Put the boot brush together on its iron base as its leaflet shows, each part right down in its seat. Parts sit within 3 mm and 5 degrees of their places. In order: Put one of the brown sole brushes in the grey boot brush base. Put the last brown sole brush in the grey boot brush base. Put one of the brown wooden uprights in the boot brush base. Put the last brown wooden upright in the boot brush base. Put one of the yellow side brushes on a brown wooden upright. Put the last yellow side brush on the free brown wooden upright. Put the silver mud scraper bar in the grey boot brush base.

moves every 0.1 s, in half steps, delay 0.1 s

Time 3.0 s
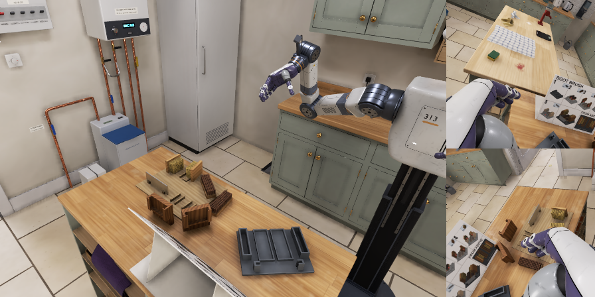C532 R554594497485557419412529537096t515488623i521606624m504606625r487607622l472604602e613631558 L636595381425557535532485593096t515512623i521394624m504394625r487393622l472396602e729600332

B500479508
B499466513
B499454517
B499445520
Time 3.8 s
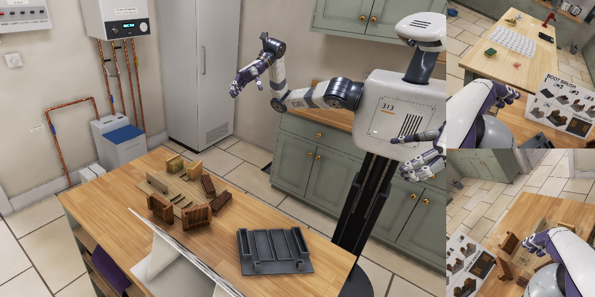C532 R520594508494557418408529527096t515488623i521606624m504606625r487607622l472604602e572631575 L615595401422557527522485596096t515512623i521394624m504394625r487393622l472396602e713599362

B493443522
B493451519
B494460516
B495470512
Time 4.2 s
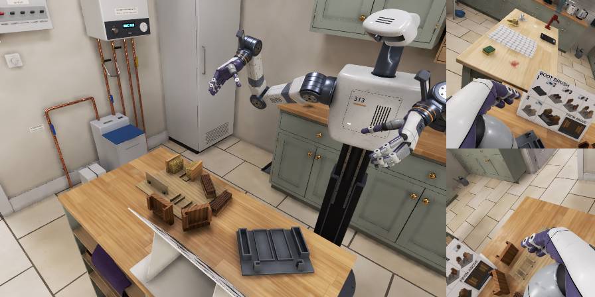C532 R503595514499557418407530522096t515488623i521606624m504606625r487607622l472604602e555631582 L603595413421557522517485597096t515512623i521394624m504394625r487393622l472396602e705599376

B497482507
hold
hold
hold
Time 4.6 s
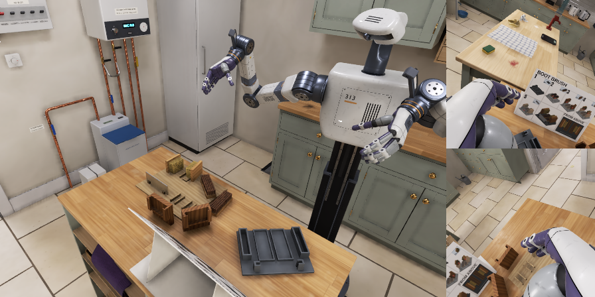C532 R498594515500557418407529521096t515488623i521606624m504606625r487607622l472604602e546631585 L600595415420557521515485598096t515512623i521394624m504394625r487393622l472396602e701599383

hold
hold
hold
hold
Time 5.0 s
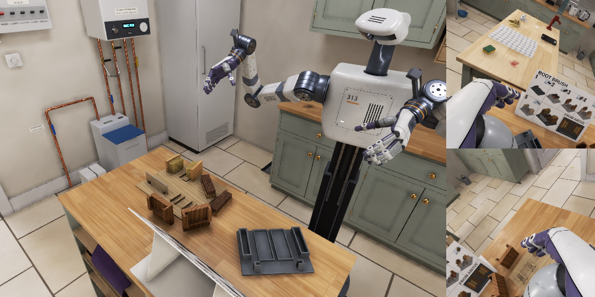C532 R499594514500557418407529521096t515488623i521606624m504606625r487607622l472604602e546631585 L601595415420557521515485598096t515512623i521394624m504394625r487393622l472396602e702599383

hold
hold
hold
Rr500497501
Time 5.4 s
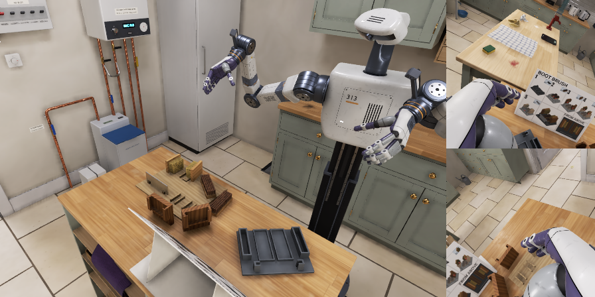C532 R499594514500557418407529521096t515488623i521606624m504606625r487607622l472604602e546631585 L601595415420557521515485598096t515512623i521394624m504394625r487393622l472396602e701599383

Ri501500500m501500500r500476499l501488505
Ri502500500m502500500r501442481l505457504
Rr502439455l507437481
Ri502500500r502460450l506449455
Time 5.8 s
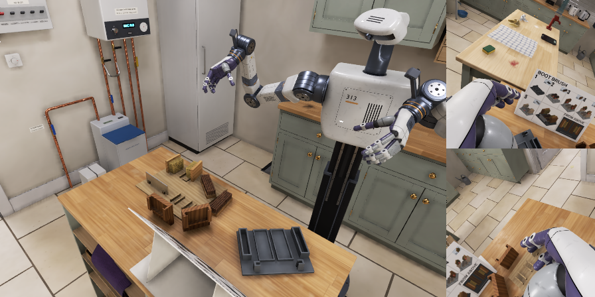C532 R499594514500557418407529521096t515488623i523605624m506606625r488552604l476562606e546631585 L601595415420557521515485598096t515512623i521394624m504394625r487393622l472396602e701599383

Rl502477457
Rr501499488l500497475
Rl500500494
Rr501501495l501500496
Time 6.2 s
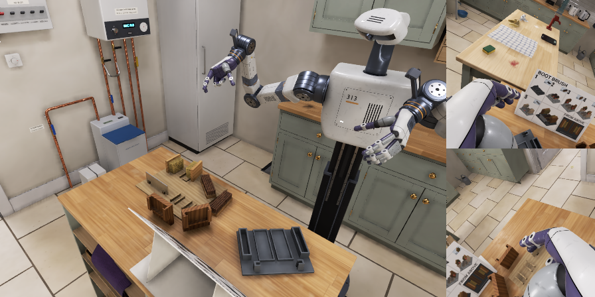C532 R499594514500557418407529521096t515488623i524605624m506606625r490540571l478538562e546631585 L601595415420557521515485598096t515512623i521394624m504394625r487393622l472396602e701599383

R501500498496500499500
R502502494491500495500r500500498l501500498
R503504488483500489500r500500499l500500499e512514501
R505506485472502483500e520520502
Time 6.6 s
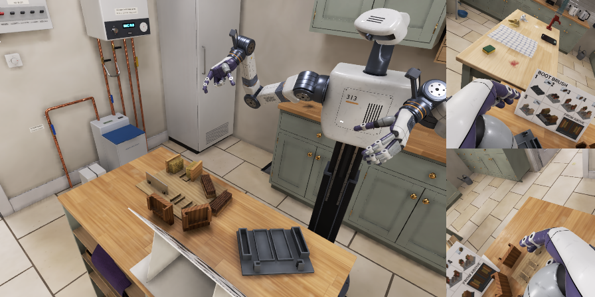C532 R499594513501554416407532519096t515488623i524605624m506606625r490540567l479538560e547631585 L601595415420557521515485598096t515512623i521394624m504394625r487393622l472396602e701599383

R505506483463504478500e527528500
R506504479454504472500e532534497
R507500475442502462500e537540494
R507496477434504455500e545546490
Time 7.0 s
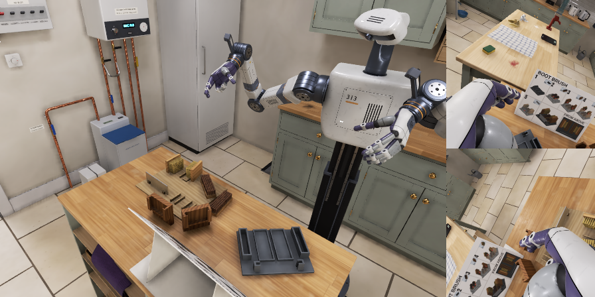C532 R500594509506527404415552509096t515488623i524605624m506606625r490540566l479539559e552636585 L601595415420557521515485598096t515512623i521394624m504394625r487393622l472396602e701599383

R503492482426506447500e550552486
R499488489416506438500e558556482
R494488500407504427500e563560477
R485488514399504418500e567562470
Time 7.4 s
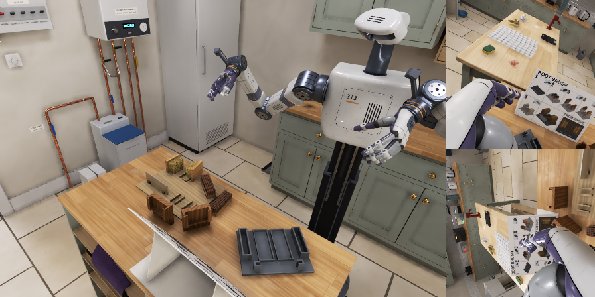C532 R501590506502471404441577476096t515488623i524605624m506606625r490540566l479539559e561646582 L601595415420557521515485598096t515512623i521394624m504394625r487393622l472396602e701599383

R473494527391502409500e572562461
R462506543383498401500e577562452
R451528559376494392500e582560443
R443558566372490389500e581556437
